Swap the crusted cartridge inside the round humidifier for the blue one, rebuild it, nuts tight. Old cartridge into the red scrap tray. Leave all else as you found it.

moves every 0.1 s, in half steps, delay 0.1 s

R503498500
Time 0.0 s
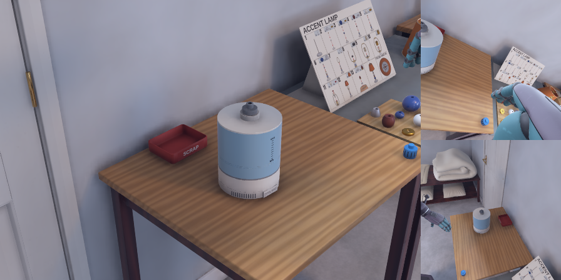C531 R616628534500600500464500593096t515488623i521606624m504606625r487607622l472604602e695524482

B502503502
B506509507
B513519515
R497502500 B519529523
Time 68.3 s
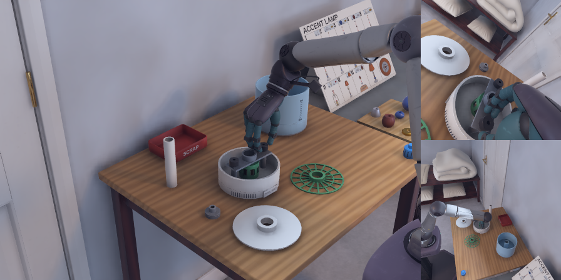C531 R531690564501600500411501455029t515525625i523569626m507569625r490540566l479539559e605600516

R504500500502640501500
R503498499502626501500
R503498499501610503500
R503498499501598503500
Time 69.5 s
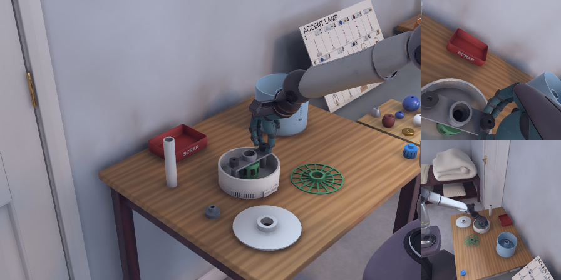C531 R531690564500600498458501591029t515525625i523569626m507569625r490540566l479539559e598593485

R501496503503620499500
R499496502503634499500
R500496500503640499500
R500498500501642498500
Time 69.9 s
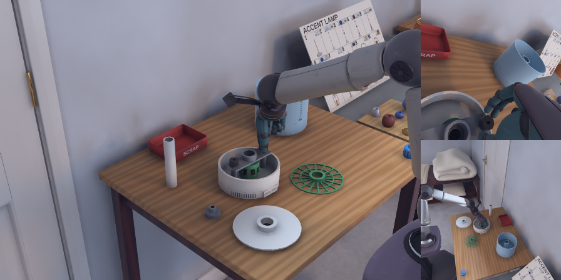C531 R531689564499600499526501597029t515525625i523569626m507569625r490540566l479539559e580599480

R503500499501642498500
R503502499498642499500
R503502499498642499500
R503502499496640499500
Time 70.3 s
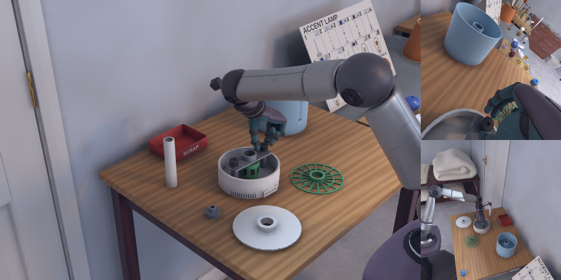C531 R531689565499600501581500559029t515525625i523569626m507569625r490540566l479539559e565608482

R501502498496634499500t500506500i500494500m500495500
R503502499496600499500
R503500499496562500500t500506500i500493500m500494500
Rt500506500i500493500m500499500
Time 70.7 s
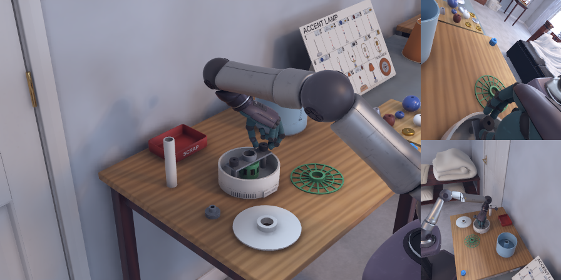C531 R531689565500600501599500487020t515529625i523564626m507565626r490540566l479539559e552621495

R503500499497510501500t500501499i500493499
Rt501509497i499496498m499495498
Rt502516495i499494497m499492497r500500497l500500498
Rt502512497i499496498m499494498
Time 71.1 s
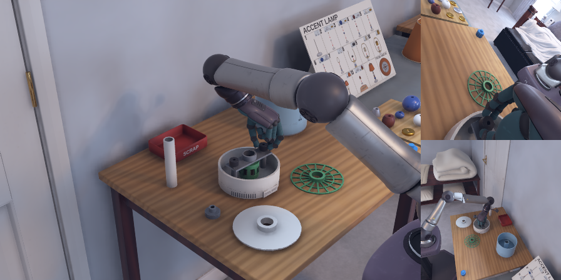C531 R531689565500600500598500479017t515530624i524561626m506564626r490540566l479539559e552622496

Rt502513496i499494498r500500497l501500497
R503498499500480500500t502516495i498492497m500493497r500500497
R502498501500436500500l501501498
R502498501502392501500t502516495r500500497l500500498
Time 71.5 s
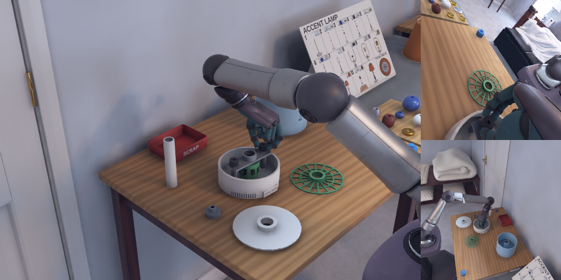C531 R531690565500600500599500484016t515531624i524561625m506563625r490540561l479539556e553621494

R502498501500362500500t501517495m500493497l500500498
R502498501500352500500m500492497r500501497l500500498
R500498500501348498500t502519494i498491497l500501498
R500498500502348501500t502522493i498490497m500491497r500501498l500501498
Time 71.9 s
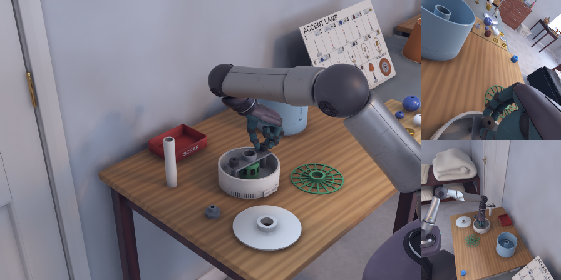C531 R531690565500600499585501552016t515531624i524561625m506562625r490541558l479540553e564608482

R501498498502346501500t502523492r499501498
R501498498502350501500m500491496l500501499
R501498498502360501500t502522492r499501499
R501498498502370501500
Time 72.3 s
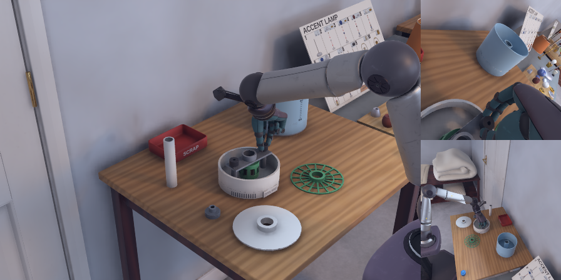C531 R531690564500600499520501598015t515531624i523560625m506562625r490542556l478541551e585597480

R501498498501388503500
R503498499501404503500
R502498501501416503500
R502498501502422501500
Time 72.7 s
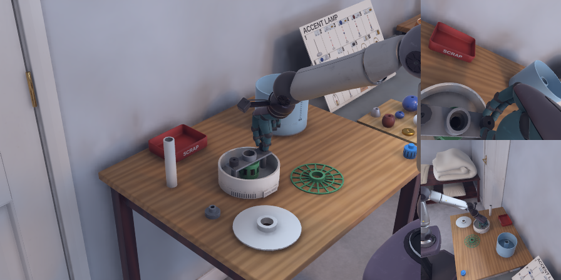C531 R531690564500600499460501591015t515531624i523561625m506563625r490542556l478541551e598593485

R502498501502424501500
R502498501502424501500
R502498501501422503500
R502498501501420503500
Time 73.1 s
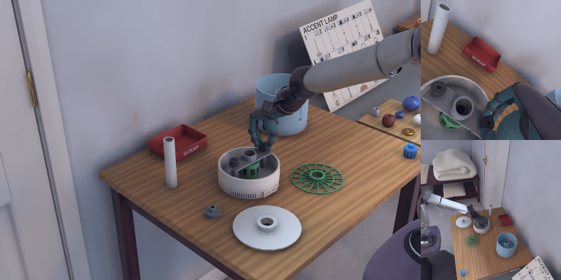C531 R531690564501600500426501568015t515531624i523561625m506562625r490542556l478541551e604593492

R502498501499408502500
R500498500499394502500
R500498500499376502500
R500498500499362502500
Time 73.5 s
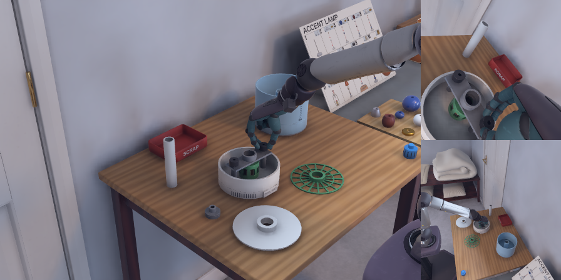C531 R531690564501600500403501524015t515531624i523561625m506562625r490542556l478541551e606595503

R500498500499352502500
R502498501499348502500
R503498499499346502500
R503498499500346500500t500522492m500493497r500501499
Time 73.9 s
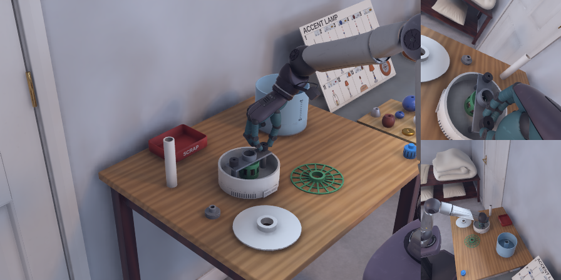C531 R531689564500600501414500448015t516530624i523561625m506562625r490542556l478541551e603604522

R503498499498346499500
R502498501499350497500
R502498501499374497500t500511497i499495498m500496498
R500498500499416497500t500499500i500499500m500499500r500499500
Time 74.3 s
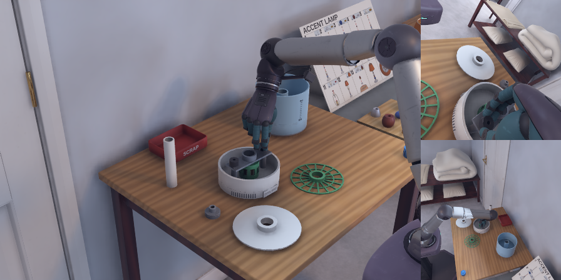C531 R531689564499600500480500402015t516531624i523561625m506562625r490543556l478541551e594616535

R501498498501456498500t500497500i500502500m500502500
R501498498501482496500t500496500i500504500m500504500
Rt499495500i500506500m500506500r500499502l500499501
Ri500506500m500504500r500499503l500499504
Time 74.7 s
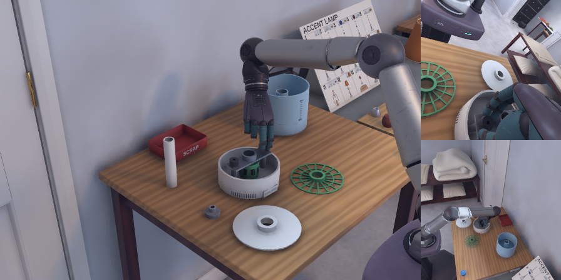C531 R531689564499600500507500400023t516527624i524564625m506565625r490542556l478541551e590618536

Rt499498500i500503500r500499507l500499503
Rt499500500l501499505
R503500499500506500500r500499504l501499504
R503500499500542500500r500500502l501499504
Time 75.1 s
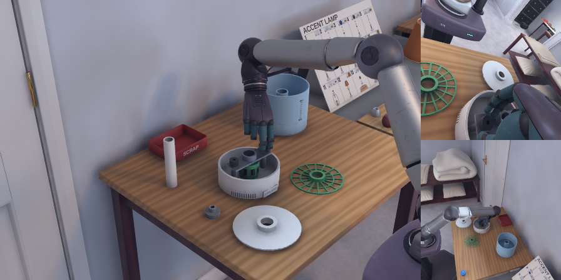C531 R531689564500600500508500400029t515524624i524569626m506568625r490540562l478540555e590619536

R504500500500584500500r500500502l500500502
R504498501500618500500r500500502e560440454
R504498500499634502500l500500501
R502496501499642502500r500500501
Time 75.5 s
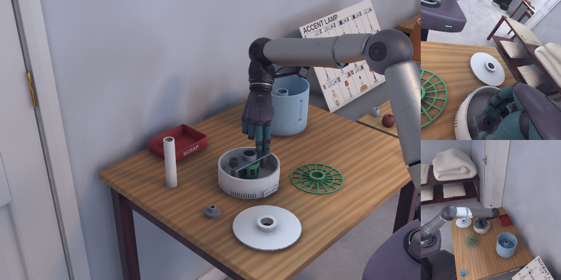C531 R531689564501600500466500406029t515525624i524569626m506568625r490540565l478539559e597611531

R504498501499644502500
R504498501500644500500
R503498499500644500500
R503498499502644501500
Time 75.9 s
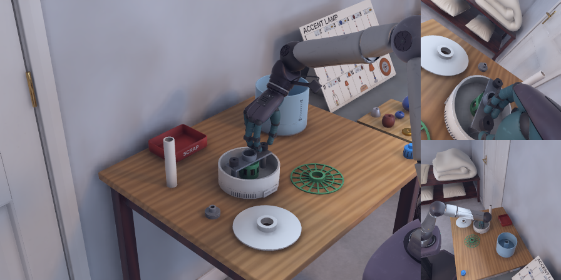C531 R531689564501600500415500448029t515525624i524569626m506568625r490540566l478539560e604603520

R503498499502640501500
R503498499503626503500
R503498499501610503500
R503498499502598501500
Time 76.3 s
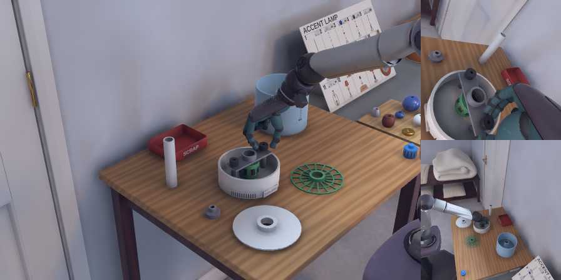C531 R531690564501600499404501528029t515525624i524569626m506568625r490540566l478539560e606594499

R501496498502588501500
R499496497504582501500
R498496499504576501500
R498496499502576501500
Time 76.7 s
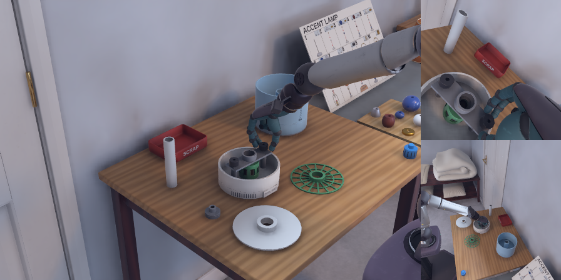C531 R531690564501600499428501569029t515525624i524569626m506568625r490540566l478539560e603593490

R500496500502578501500
R499496502502584501500
R499496502502590501500
R499496502503606499500
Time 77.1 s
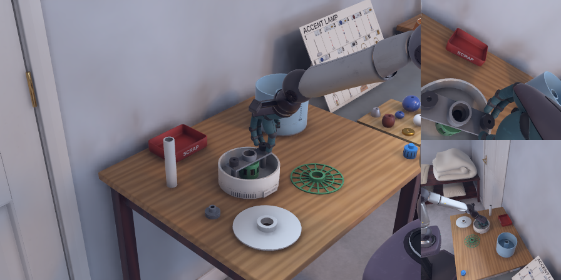C531 R531690564500600499458501591029t515525624i524569626m506568625r490540566l478539560e598593485

R501498503503622499500
R501498503503634499500
R501498503503640499500
R502498501501642498500
